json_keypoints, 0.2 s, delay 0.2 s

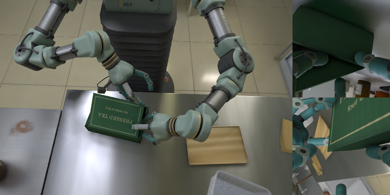R 461 27 141, 43 62 -65, -82 -3 -57, 79, tips 0 -48 147, 40 25 146, -42 24 147. L 563 38 81, -18 -65 -74, 73 41 -54, 44, tips 0 31 147, 25 -16 147, -24 -16 146. Base. Camera 791 48 789, -45 0 -89, -4 100 2
{"right": {"points": [409.7, -47.6, 219.3, 502.4, 28.4, 169.3, 420.6, 25.8, 112.8], "thumb": [0.0, -48.1, 146.6], "index": [39.8, 25.2, 146.4], "middle": [-41.8, 23.8, 146.6]}, "left": {"points": [584.1, 116.3, 169.7, 585.9, 51.3, 63.9, 539.1, 25.0, 98.5], "thumb": [0.0, 31.0, 146.8], "index": [25.3, -15.6, 146.7], "middle": [-24.2, -16.1, 145.9]}, "base": [0.0, 0.0, 0.000]}

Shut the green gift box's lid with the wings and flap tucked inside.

{"right": {"points": [416.7, -49.2, 215.5, 510.5, 27.0, 166.4, 426.7, 24.4, 108.3], "thumb": [0.0, -48.3, 146.6], "index": [43.8, 23.3, 146.4], "middle": [-42.1, 23.9, 146.7]}, "left": {"points": [582.7, 114.9, 163.6, 584.1, 50.3, 57.9, 538.4, 24.8, 90.9], "index": [32.8, -8.6, 147.6], "middle": [-16.6, -16.0, 144.5]}}
